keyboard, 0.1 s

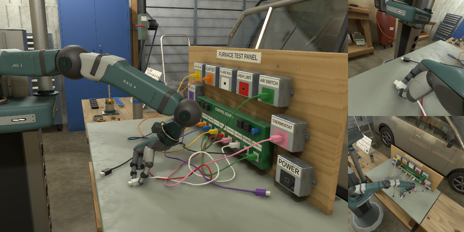R -102 380 789, -26 90 -35, -67 10 74, 6, tips 15 31 124, 16 60 125, 7 44 66. Base. Camera 395, 0 24 97, 100 0 0

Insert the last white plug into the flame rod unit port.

> r5 w1 k1 e1 l1 x6 thumb 0 -1 0 middle 0 0 -2
